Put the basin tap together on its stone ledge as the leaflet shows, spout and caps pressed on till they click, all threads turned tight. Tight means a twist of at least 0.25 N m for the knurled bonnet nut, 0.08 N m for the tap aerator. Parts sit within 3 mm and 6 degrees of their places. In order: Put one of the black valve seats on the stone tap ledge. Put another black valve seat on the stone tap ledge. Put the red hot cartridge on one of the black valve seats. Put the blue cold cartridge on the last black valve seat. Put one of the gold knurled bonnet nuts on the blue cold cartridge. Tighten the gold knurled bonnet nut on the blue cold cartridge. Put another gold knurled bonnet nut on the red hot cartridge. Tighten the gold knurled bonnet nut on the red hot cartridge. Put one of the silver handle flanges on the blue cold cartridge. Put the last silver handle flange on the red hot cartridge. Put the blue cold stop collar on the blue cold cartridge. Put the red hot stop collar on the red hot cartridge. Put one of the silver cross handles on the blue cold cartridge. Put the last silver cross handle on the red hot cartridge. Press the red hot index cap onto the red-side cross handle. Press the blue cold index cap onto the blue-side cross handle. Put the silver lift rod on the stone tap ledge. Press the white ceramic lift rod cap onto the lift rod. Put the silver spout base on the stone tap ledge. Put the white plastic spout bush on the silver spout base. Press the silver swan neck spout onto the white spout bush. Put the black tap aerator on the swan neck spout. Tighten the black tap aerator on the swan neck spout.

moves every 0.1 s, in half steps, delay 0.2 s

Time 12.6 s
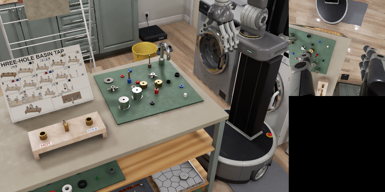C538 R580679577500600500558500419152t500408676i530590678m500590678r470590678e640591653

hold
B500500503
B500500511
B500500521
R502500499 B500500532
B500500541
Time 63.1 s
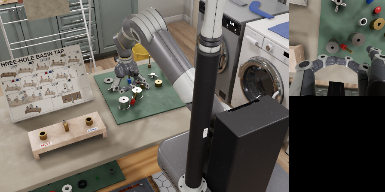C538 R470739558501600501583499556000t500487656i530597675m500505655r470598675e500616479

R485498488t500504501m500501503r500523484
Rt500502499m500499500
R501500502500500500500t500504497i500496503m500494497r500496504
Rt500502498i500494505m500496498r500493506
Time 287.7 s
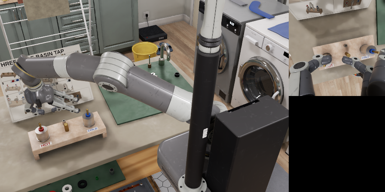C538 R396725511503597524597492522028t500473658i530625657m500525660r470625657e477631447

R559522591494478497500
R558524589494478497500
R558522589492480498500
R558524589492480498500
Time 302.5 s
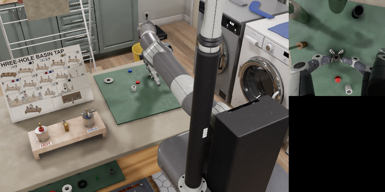C538 R508759628512599503545497411028t500473658i530623659m500524660r470625657e512671530

Rt500504500i500502498m500495500
Rt500505500
Rt500505500m500495500
Rt500504500m500495500
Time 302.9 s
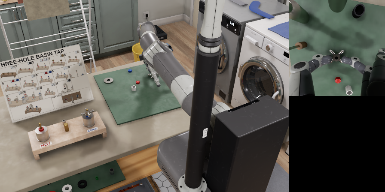C538 R508759628512599503545497411022t500475658i530623659m500521660r470625657e511671530

Rt500503500m500495500
Rt500498500m500495500
Rt500500499i500502498m500497498r500500501
Rt500505497i500499501m500491495r500495505
Rt500510494i500496504m500486491r500493506
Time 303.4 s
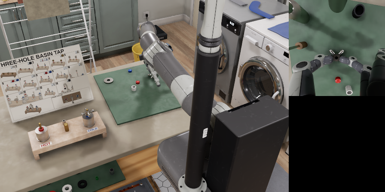C538 R508759628512599503545497411016t500477658i530622659m500517661r470625657e511671530

Rt500511494i500492506m500484490r500491508
Rt500512494i500491507m500483490r500492506
Ri500492506r500492506
Ri500492505r500492506
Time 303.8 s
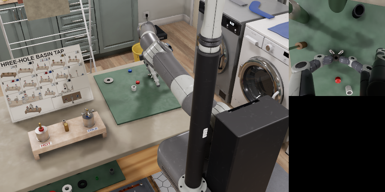C538 R508759628512599503545497411016t500477658i530616664m500517660r470617663e511671530

Ri500494504r500492505
Ri500495503m500482490r500494504
R499498498i500494503r500497502
R494486494500498500500i500496502r500496502
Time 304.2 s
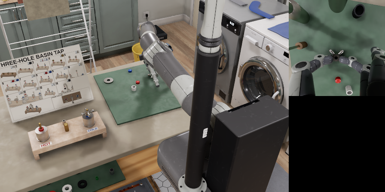C538 R508759628512599503545498411016t500477658i530607670m500517660r470607671e511671530

R488472486500494500500i500496502r500498501
R468462465500482500500i500495502r500498501
R449460443500472500500r500497501
R436464430499466498500i500496502
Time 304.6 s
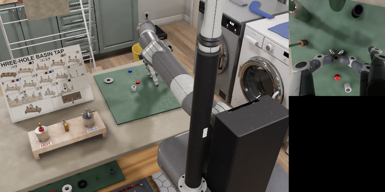C538 R507756627511599503547498412016t500477658i530602673m500516660r470603673e510668528

R433472425499464498500i500496502r500497501
R433476425499464498500r500496502
R431476426499464498500r500495502
R431476426500464500500
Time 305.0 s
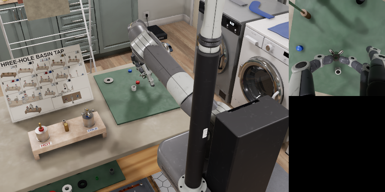C538 R492749611510599507569498428016t500477659i530596676m500516660r470600674e496648511

R434476426498464501500
R434476426497464499500
R434476426499462498500
R431478426499462498500
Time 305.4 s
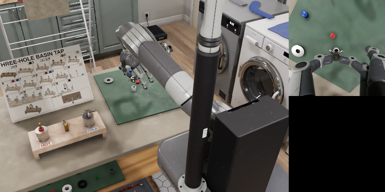C538 R477743594508599510587498450016t500477659i530595677m500516660r470595676e492636497

R434476426498464501500
R434476426498464501500
R432476427499464498500
R432476427499464498500
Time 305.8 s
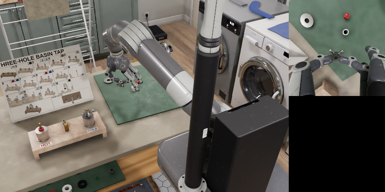C538 R462738578505599512597498477016t500477659i530595677m500516660r470595676e491627484

R431478426498464501500
R435476428498464501500
R436476425500464500500
R434478426500464500500
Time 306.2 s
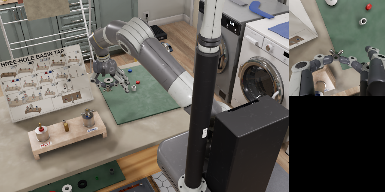C538 R449734563502599512600498502016t500477659i530595677m500516660r470595676e491623477

R432476427498464501500
R433476429497462499500
R432476427500462500500
R433478425500464500500
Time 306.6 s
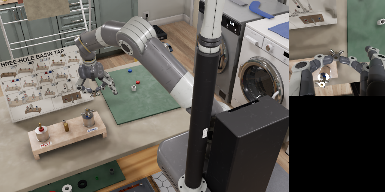C538 R433728545498599512594498534016t500477659i530595677m500516660r470595676e492618467

R434480426498464501500
R433482429498464501500
R435482428498464501500
R434484426500464500500
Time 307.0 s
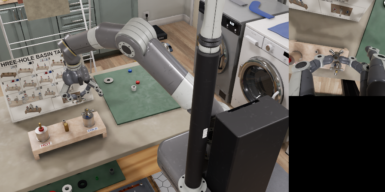C538 R418724528495599511581498559016t500477659i530595677m500516660r470595676e491617462

R434484426500464500500m500483491r500499500
R432484427498462501500
R435484428498462501500
R436486430500464500500
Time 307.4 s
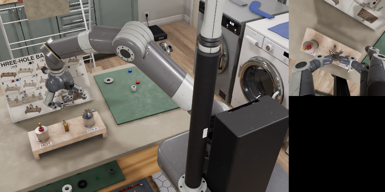C538 R403720512492599509561497579016t500477659i530595677m500516660r470594676e488619458

R440488434500468500500
R456500451498476501500
R473508471499486503500
R489508488
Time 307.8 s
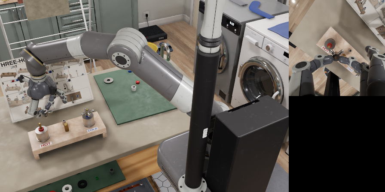C538 R389717496491599507538497592016t500478659i530595677m500516661r470594676e484623456

R498500496498498501500
hold
R501498502500500500500
hold
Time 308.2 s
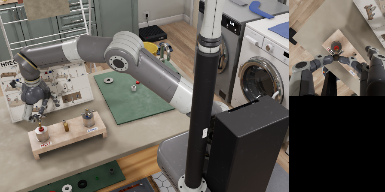C538 R387719494490599506534498594016t500478659i530595677m500516661r470594676e483624456

hold
R501500502
hold
hold
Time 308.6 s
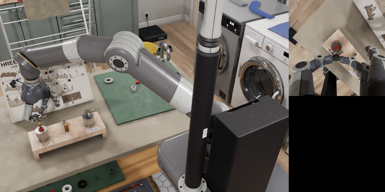C538 R387719494490599506534498594016t500478659i530595677m500516661r470594676e483624455

hold
R496506505
R490516507498500501500
R490522507
R494522506498500501500
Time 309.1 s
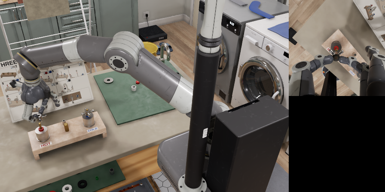C538 R386720494490599506534498594016t500478659i530595677m500516661r470594676e482626456

R498520501499500503500
R500522500
R500528500
R500534500
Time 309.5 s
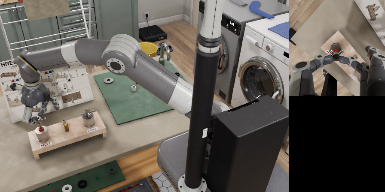C538 R385725495489599505534499594016t500478659i530595677m500516661r470594676e481628457

R500530500
R501518502
R503508501
hold
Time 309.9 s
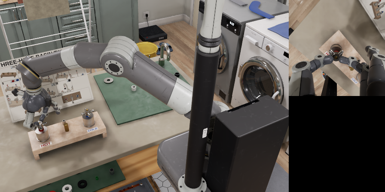C538 R385732495489599505534499594016t500478659i530595677m500517661r470594676e479630458

hold
Rt500509495m500487493
Rt500503498m500495498
Rt500499500m500501500
Rt500498500m500502500
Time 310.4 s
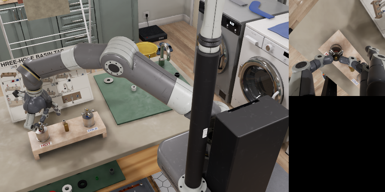C538 R385732495489599505534499594016t500477659i530595677m500516661r470594676e479630458

R500500500t500496500m500504500
Rt500495500m500505500
Rt500498500i500515492m500505500r500514493
Rt500501500i500519489r500517491
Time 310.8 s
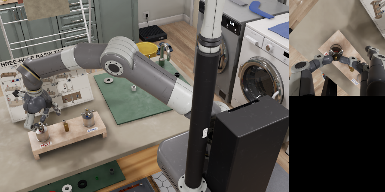C538 R385732495489599505534499594022t500474658i530595677m500520661r470594676e479630458

Ri500519489m500501499r500521488
Ri500516489r500515490
Ri500512491r500512491
Rr500508493
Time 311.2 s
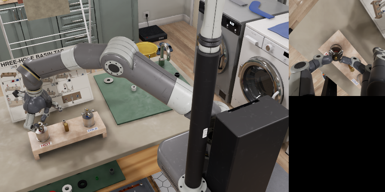C538 R385732495489599505534499594024t500475658i530617664m500522660r470616664e479630458

Ri500504496r500506495
R501496502t500499499i500503497m500501500
R505484504i500503497
R511472512500502500500i500505496m500501500
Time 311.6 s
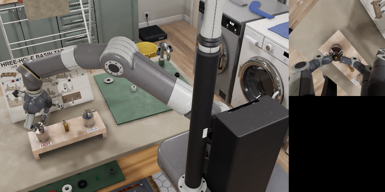C538 R385732495489599505534499594024t500475658i530621660m500522660r470624657e479630458

R529466534499506498500
R547472554497508499500i500503497
R562492569497510499500
R569510579496512497500
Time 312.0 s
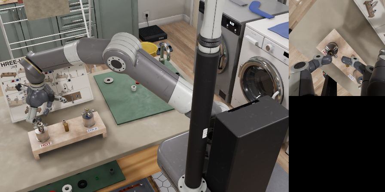C538 R391726502489599504537500593025t500474657i530625657m500523660r470625657e483625460

R570518581496512497500
R571520582498512496500
R573518581499512498500
R570518581499512498500
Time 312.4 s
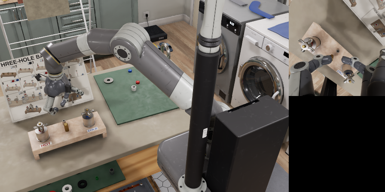C538 R406729520491600503545501589025t500474657i530625657m500523660r470625657e488622468

R570518581498512496500
R571520582498512496500e509506534
R571520582499512498500
R572518580499512498500
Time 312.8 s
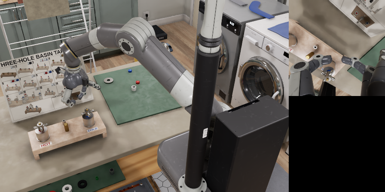C538 R421734538493600503553502585025t500474657i530625657m500523660r470625657e491622476

R572518580499512498500
R571520582499512498500
R570520581499512498500
R570518581499512498500
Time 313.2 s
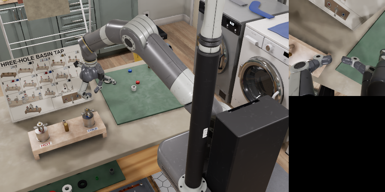C538 R437738557494600502561502579025t500474657i530625657m500523660r470625657e495624485

R570518581499512498500
R570520581499512498500
R571520582499514498500
R570518581499512498500
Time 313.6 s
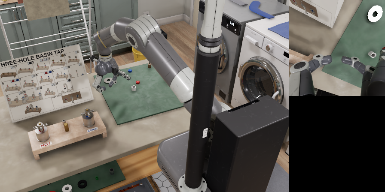C538 R453742575496600501568502573025t500474657i530625657m500523660r470625657e498629496

R570518581499512498500
R570520581499512498500
R571520582501512497500
R570520581501512497500
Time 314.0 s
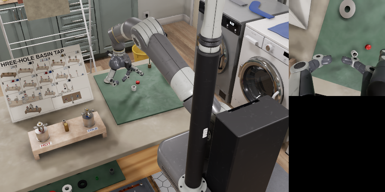C538 R468747593498600500575502566025t500474657i530625657m500523660r470625657e502638509

R568520577499512498500
R563522573499510498500
R546524553502508499500
R525522530
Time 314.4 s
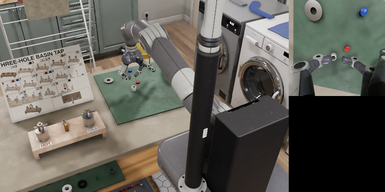C538 R481750608500600499580501560025t500474657i530625657m500523660r470625657e507646518

R510512510
hold
hold
hold
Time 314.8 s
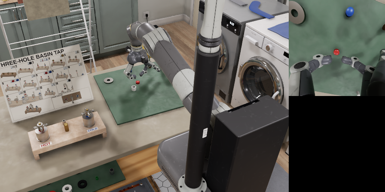C538 R486754614500600500581500558026t500474657i530625657m500523660r470625657e510654524

hold
hold
hold
R500508500
R500518500
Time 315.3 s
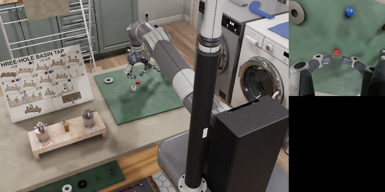C538 R486754614500600500581500558026t500474657i530625657m500523660r470625657e510653524

R500530500
R499534498
R497528499
R498520501
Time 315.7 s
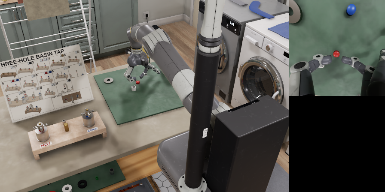C538 R486760614500600500581500558026t500474657i530625657m500523660r470625657e510656525

R500510500500502500500
hold
hold
Rt500504500m500496500
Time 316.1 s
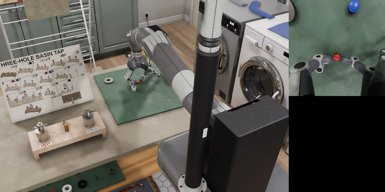C538 R486763614500600500582500557026t500474657i530625657m500523660r470625657e509658525

R500500500t500505500m500495500
Rm500495500
Rt500504500m500495500
Rm500495500
Rt500503500m500495500
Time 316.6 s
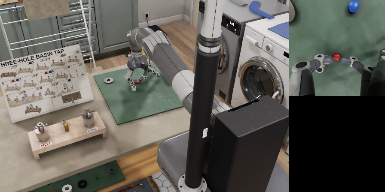C538 R486763614500600500582500557017t500479657i530625657m500518660r470625657e509658525

Rt500500499i500499501m500496498r500499501
Rt500505497i500494505m500490494r500494505
Rt500509494i500493506m500483489r500493506
Rt500511494i500493506m500482489r500492506
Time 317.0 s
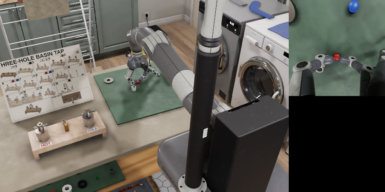C538 R486763614500600500582500557014t500479658i530625657m500516661r470624657e509658525

Rt500512494i500492506m500481489r500492506
Ri500492506r500492506
Ri500492506r500492505
Ri500492505r500492505
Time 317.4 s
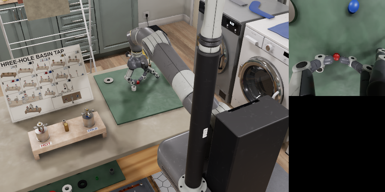C538 R486763614500600500582500557014t500479658i530615665m500516660r470615665e509658525

Rt500512493i500492505r500492505
R500500500i500492505r500492505
R499488498i500492505r500492505
R495470496r500492505
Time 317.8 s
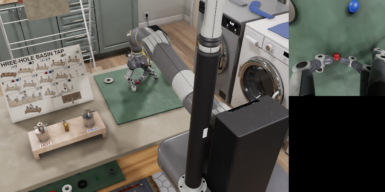C538 R486763614500600500582500557014t500479658i530607670m500516660r470607670e509658525

R483450482
R469440462
R451446442
R439458428r500501499
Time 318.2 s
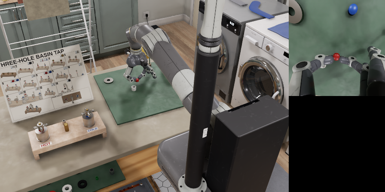C538 R484755612500600500582500557014t500479658i530600675m500516660r470599675e508650520

R435468424
R435472424
R436474421r500498501
R434474422
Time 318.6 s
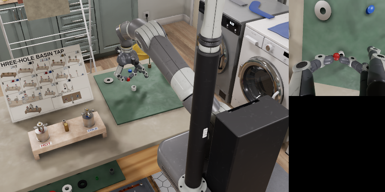C538 R470746596500600501582500557014t500479658i530600675m500516660r470599675e501638508

R434474422
R434476422
R434476422
R435474424
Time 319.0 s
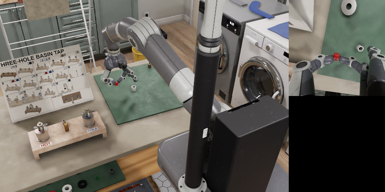C538 R456740578500600501582500557014t500479658i530600675m500516660r470597676e496630495

R435474424
R436474421
R436476421
R434474422
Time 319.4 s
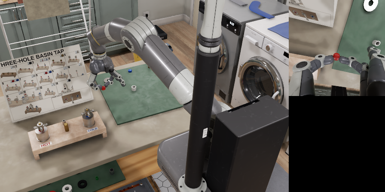C538 R441735561500600500582500557014t500479658i530600675m500516660r470597676e492625484

R435474424
R435474424
R435474424
R434474422
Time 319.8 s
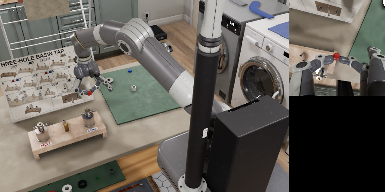C538 R427729543500600500582500557014t500479658i530600675m500516660r470597676e489623474

R434474422
R434476422
R434480422
R434486422
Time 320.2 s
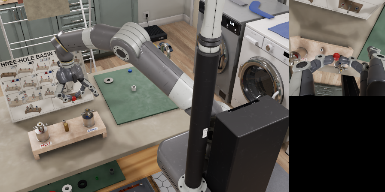C538 R412723526500600500582500557014t500479658i530600675m500516660r470597676e486624466

R434492422
R433496420
R434500422
R439504428
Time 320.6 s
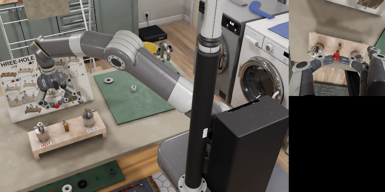C538 R400720510500600500582500557014t500479658i530600675m500516660r470597676e482627461

R458510450
R476514472
R490510490
R498504496
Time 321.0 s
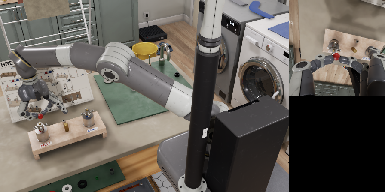C538 R386722494501600500582499557014t500479658i530600675m500516660r470597676e475635455

hold
hold
hold
hold
